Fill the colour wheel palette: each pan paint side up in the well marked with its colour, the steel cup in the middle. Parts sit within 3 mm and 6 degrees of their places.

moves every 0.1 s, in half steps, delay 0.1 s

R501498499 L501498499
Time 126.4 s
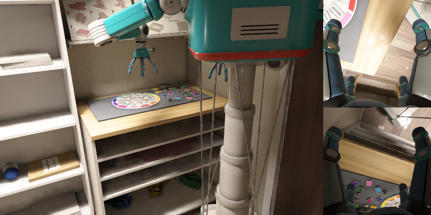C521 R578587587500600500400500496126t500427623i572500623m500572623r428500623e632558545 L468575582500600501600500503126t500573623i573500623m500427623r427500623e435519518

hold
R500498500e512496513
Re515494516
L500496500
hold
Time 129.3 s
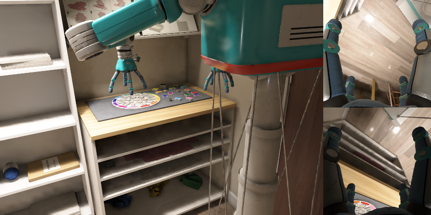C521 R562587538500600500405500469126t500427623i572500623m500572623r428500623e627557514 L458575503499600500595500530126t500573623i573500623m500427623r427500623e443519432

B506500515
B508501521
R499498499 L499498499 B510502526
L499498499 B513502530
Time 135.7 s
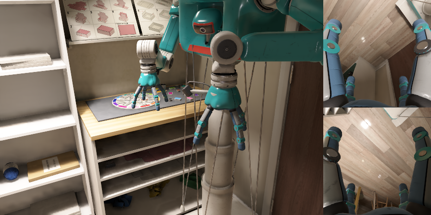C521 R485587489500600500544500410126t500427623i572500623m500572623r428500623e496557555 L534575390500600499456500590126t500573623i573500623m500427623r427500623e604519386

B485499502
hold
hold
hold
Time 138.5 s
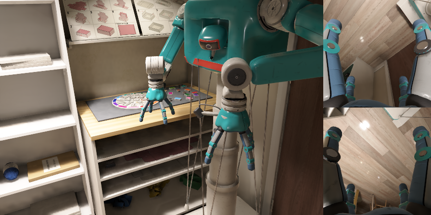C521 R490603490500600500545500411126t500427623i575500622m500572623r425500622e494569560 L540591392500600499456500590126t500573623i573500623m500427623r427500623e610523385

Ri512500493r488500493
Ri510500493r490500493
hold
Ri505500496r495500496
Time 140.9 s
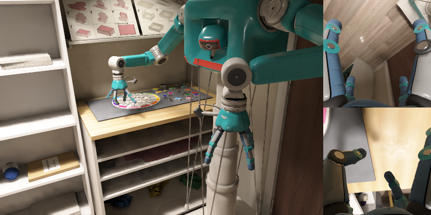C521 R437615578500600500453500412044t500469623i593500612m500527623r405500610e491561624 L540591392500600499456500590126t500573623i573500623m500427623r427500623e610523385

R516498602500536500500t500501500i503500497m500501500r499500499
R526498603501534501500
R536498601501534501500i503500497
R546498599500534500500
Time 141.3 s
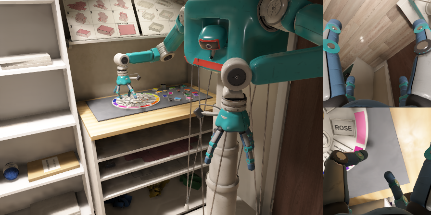C521 R440615600500600500431500427042t500471623i595500610m500527623r404500609e501557637 L540591392500600499456500590126t500573623i573500623m500427623r427500623e610523385

R557498599500536500500i501500499
R567496597500534500500
R578496596500534500500e596482542
R587498595500534500500
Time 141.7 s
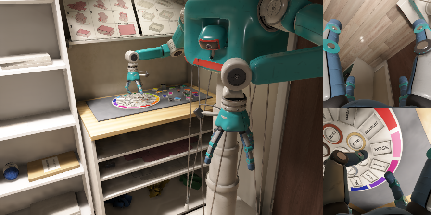C521 R453615622500600500415500448043t500471623i596500608m500528623r404500609e517553649 L540591392500600499456500590126t500573623i573500623m500427623r427500623e610523385

R595498595500536500500
R602498596501536499500
R608498595501534499500e618480503
R612500594500534500500e618482490
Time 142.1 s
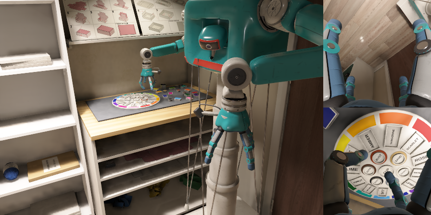C521 R474614643500600500404500472043t500471623i596500608m500528623r404500609e541547655 L540591392500600499456500590126t500573623i573500623m500427623r427500623e610524385

R616504592500534500500
R614512588503534500500
R599528575503528500500
R577538558500522500500
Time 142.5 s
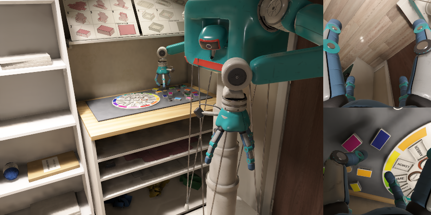C521 R499617662500600500400500498043t500471623i596500608m500528623r404500609e565542652 L540591392499600499456500590126t500573623i573500623m500427623r427500623e610523385

R548532537500514500500
R525522517
R509510505500502500500
hold
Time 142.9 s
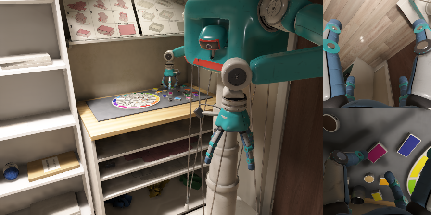C521 R508623669500600500400500506043t500471623i596500608m500528623r404500609e572542649 L540591392499600499456500590126t500573623i573500623m500427623r427500623e610523385

hold
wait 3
R499496499
hold
hold
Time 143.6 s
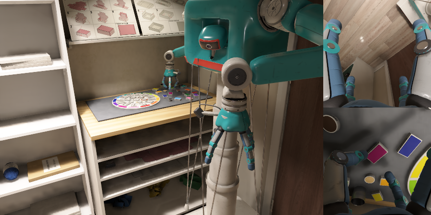C521 R508623669500600500400500507043t500471623i596500608m500528623r404500609e572542649 L540591392499600499456500590126t500573623i573500623m500427623r427500623e610523385

hold
R501498501
hold
R500502503
R502508504
R500520503
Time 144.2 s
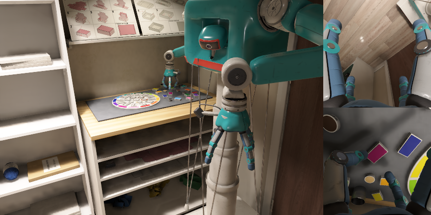C521 R508623669500600500400500507043t500471623i596500608m500528623r404500609e572542649 L540591392499600499456500590126t500573623i573500623m500427623r427500623e610523385

R500532503
R500530503
R500520500
R500508500
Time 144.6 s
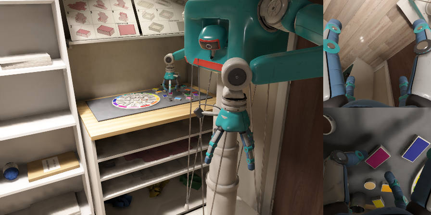C521 R508629670500600500400500507043t500471623i596500608m500528623r404500609e570545648 L540591392499600499456500590126t500573623i573500623m500427623r427500623e610523385

hold
R500498500
hold
R500500500t500504500m500497500
R500504500m500496500
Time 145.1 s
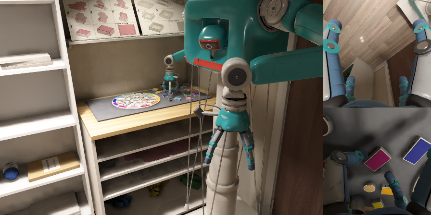C521 R508631670500600500400500507043t500471623i596500608m500528623r404500609e570546648 L540591392499600499456500590126t500573623i573500623m500427623r427500623e610523385

R500510500t500504500
R500516500t500504500m500496500
R500518500t500504500m500496500
R501512501t500504500m500496500
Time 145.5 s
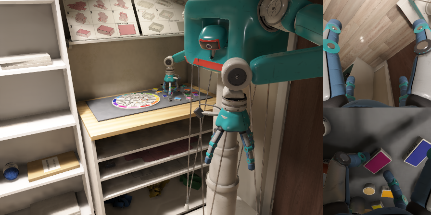C521 R508633670500600500400500507034t500476623i596500608m500524623r404500609e569547647 L540591392499600499456500590126t500573623i573500623m500427623r427500623e610523385

R501506501t500504500m500496500
Rt500504500m500496500
Rt500504500m500496500
Rt500501499i499500501m500497499r501500501
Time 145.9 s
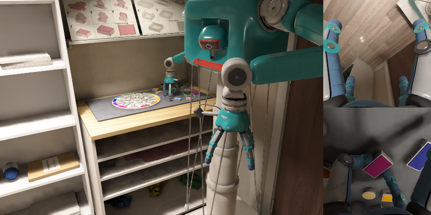C521 R508635670500600500400500507025t500481623i596500608m500520623r404500609e568548647 L540591392499600499456500590126t500573623i573500623m500427623r427500623e610523385

Rt500501499i498500502r503500503
Ri497500503
R500496500i496500503
R499484499i496500503
R494470498
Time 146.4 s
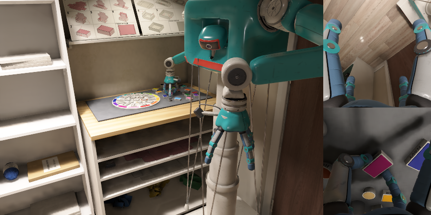C521 R508635670500600500400500507025t500481623i593500611m500519623r406500611e568548647 L540591392499600499456500590126t500573623i573500623m500427623r427500623e610523385

R479454487500504500500
R459446471500508500500
R432460453500514500500
R410478439500518500500
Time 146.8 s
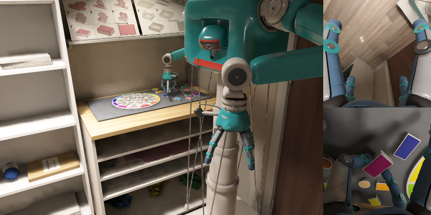C521 R504627667500600500400500510025t500481623i591500613m500519623r407500611e568546649 L540591392499600499456500590126t500573623i573500623m500427623r427500623e610523385

R397490430500520500500e423550493
R392498426500520500500
R392500426500520500500
R391498424500520500500
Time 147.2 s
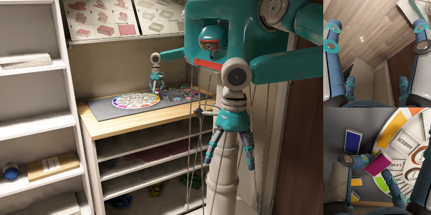C521 R482624652500600500403500524025t500481623i591500613m500519623r407500611e553555648 L540591392499600499456500590126t500573623i573500623m500427623r427500623e610523385

R391498424500522500500
R392500426500522500500
R394500427499520501500
R398500428499520501500
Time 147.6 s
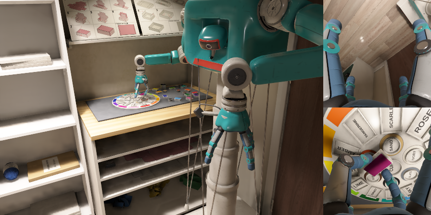C521 R458624636501600501408500539025t500481623i591500613m500519623r407500611e530564641 L540591392499600499456500590126t500573623i573500623m500427623r427500623e610523385

R413510439500516500500
R432520453500512500500
R459522471499508501500
R481516486499504501500
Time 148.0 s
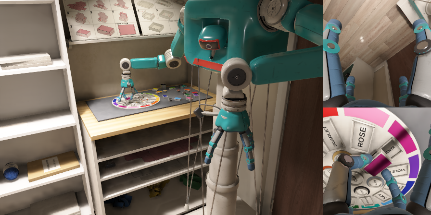C521 R439627622501600500414500550025t500481623i591500613m500519623r407500611e511568630 L540591392500600499456500590126t500573623i573500623m500427623r427500623e610523385

R494506495
hold
hold
hold
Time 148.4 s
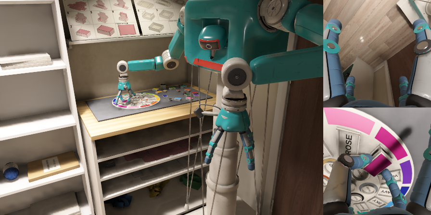C521 R436629620500600500415500552025t500481623i591500613m500519623r407500611e508568628 L540591392500600499456500590126t500573623i573500623m500427623r427500623e610523385

R501498501
hold
R501498501
R503498503
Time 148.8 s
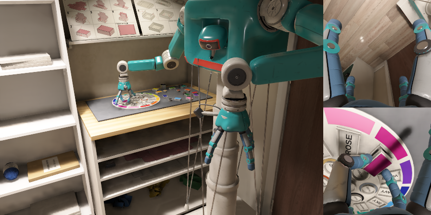C521 R436629620500600500414500552025t500481623i591500613m500519623r407500611e508568628 L540591392500600499456500590126t500573623i573500623m500427623r427500623e610523385

hold
hold
hold
R500500500
R500504500
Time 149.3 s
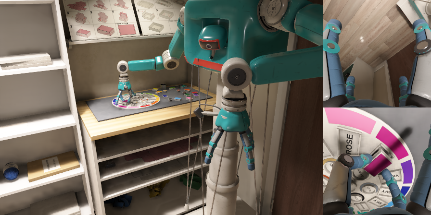C521 R436629621500600500414500552025t500481623i591500613m500519623r407500611e508568628 L540591392500600499456500590126t500573623i573500623m500427623r427500623e610523385

R501506501500498500500
R501508501
R501506501
R503504500
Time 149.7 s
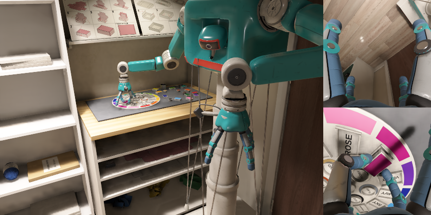C521 R436631621500600500414500551025t500481623i591500613m500519623r407500611e508569628 L540591392500600499456500590126t500573623i573500623m500427623r427500623e610523385

hold
R501500501
hold
hold
Ri499500501
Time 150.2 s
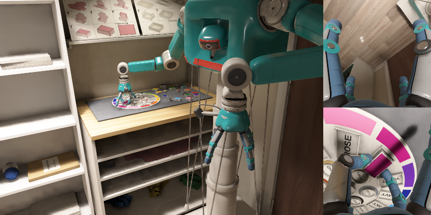C521 R436632621500600500414500551025t500481623i591500613m500519623r407500611e508569627 L540591392500600499456500590126t500573623i573500623m500427623r427500623e610523385

R501496501t500501500m500499500
Rt500499500i500500499m500501500
R501494501t500498500i500500499m500502500
R503484500t500496500i501500499m500504500
R506472500500498500500t500495500m500505500
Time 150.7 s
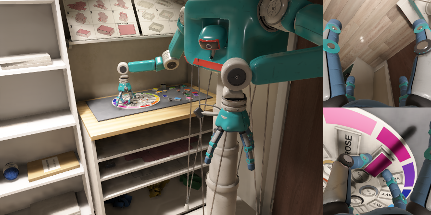C521 R437631621500600500414500551028t500480623i590500613m500521623r407500611e508569628 L540591392500600499456500590126t500573623i573500623m500427623r427500623e610523385

R523464504500492500500t500494500i503500498m500506500r499500499
R547466510500484500500t500495500i504500498m500505500r498500498
R580478518500472500500r497500498
R606490522500462500500i503500498r497500497
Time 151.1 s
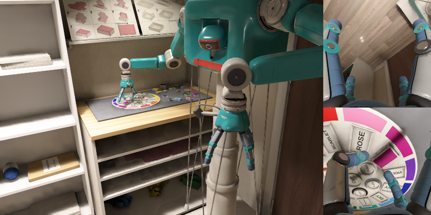C521 R442625622500600500411500546040t500473623i593500611m500526623r407500611e514568632 L540591392500600499456500590126t500573623i573500623m500427623r427500623e610523385

R623496524500456500500
R630498522500454500500
R632498523500454500500
R633498525500454497500
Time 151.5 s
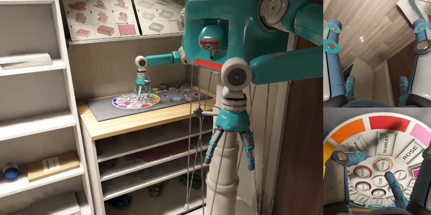C521 R467624627500600500401500516043t500472623i596500609m500528623r405500609e538563643 L540591392500600499456500590126t500573623i573500623m500427623r427500623e610524385

R632498526500454497500
R632500523500454500500
R632500523500454500500
R629498523499454499500e597416503
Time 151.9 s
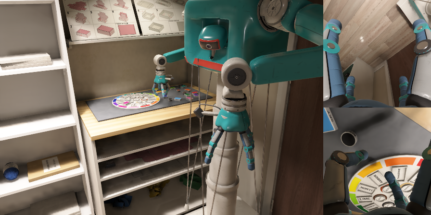C521 R496624632500600500402500481043t500472623i596500609m500528623r404500609e563548649 L540591392500600499456501590126t500573623i573500623m500427623r427500623e610523385

R605498521499464499500
R579500516501472499500
R566502513501476499500e560480468
R566506513500476500500e590526411
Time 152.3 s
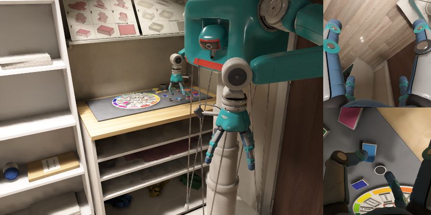C521 R519624636500600500411500454043t500472623i596500609m500528623r404500609e580533649 L540591392499600499456500590126t500573623i573500623m500427623r427500623e610523385

R576518514500474500500e594552372
R579528514501474499500e571546378
R553526510501482499500e536528423
R527520505501490499500e513514464
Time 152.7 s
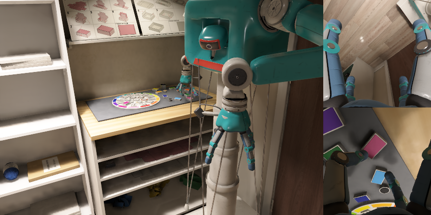C521 R535628639500600500421500438043t500472623i596500609m500528623r404500609e597540627 L540591392499600499456500590126t500573623i573500623m500427623r427500623e610524385

Re503506487
R503500500500498500500
R500498500
hold
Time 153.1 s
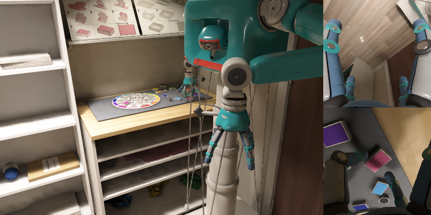C521 R539631640500600501424500435043t500472623i596500609m500528623r404500609e599541622 L540591392499600499456500590126t500573623i573500623m500427623r427500623e610523385

hold
hold
R499498499
hold
R499498499
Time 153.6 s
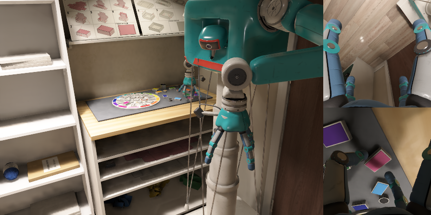C521 R538631640500600500424500435043t500472623i596500609m500528623r404500609e599542623 L540591392499600499456500590126t500573623i573500623m500427623r427500623e610523385

hold
hold
hold
Re500512484
Re502530459
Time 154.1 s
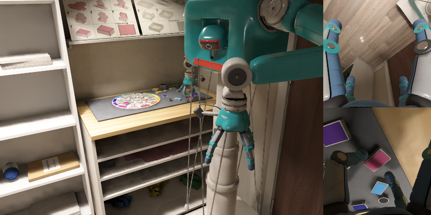C521 R538631640500600501424500434043t500472623i596500609m500528623r404500609e599542623 L540591392499600499456500590126t500573623i573500623m500427623r427500623e610523385

Re499540443
Re495542442
Re491540444
Re492530458
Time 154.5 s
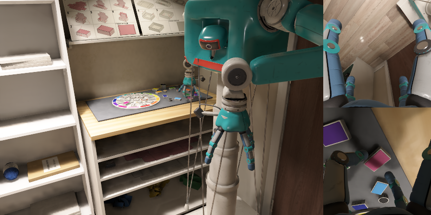C521 R538631640500600500424500435043t500472623i596500609m500528623r404500609e599549612 L540591392499600499456500590126t500573623i573500623m500427623r427500623e610524385

hold
hold
Rt500501500m500499500
R501504501t500505500m500495500
R499510501499500499500
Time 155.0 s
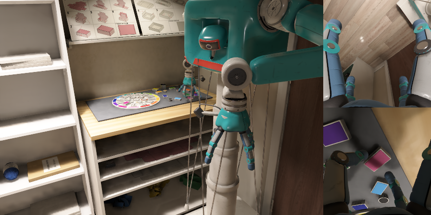C521 R538631640500600500424500434043t500472623i596500609m500528623r404500609e598553607 L540591393499600499456500590126t500573623i573500623m500427623r427500623e610524385

R499514501t500505500m500495500
R500516500t500505500m500495500
R500512500t500505500m500495500
R500506500t500505500m500495500
